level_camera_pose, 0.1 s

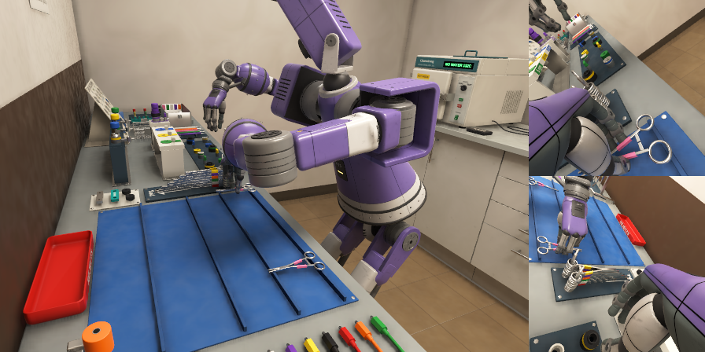R -170 295 1229, 0 100 0, -38 0 -92, 28, tips 15 25 125, 24 68 125, 6 68 125, -10 40 66. L -76 428 972, 0 100 0, 39 0 -92, 13, tips 15 -32 125, 24 -61 126, 7 -59 126, -10 -40 59. Base. Camera 462, 1 37 93, 100 -3 0
R458574557500600500462500408028t500500500i500500500m500500500r500500500 L481607493500600500539500408013t500500500i500500500m500500500r500500500 B500500500

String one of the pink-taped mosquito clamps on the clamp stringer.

Ri500499500 L479598495500600500540500408000t501487496i499507498m500505498r500500499
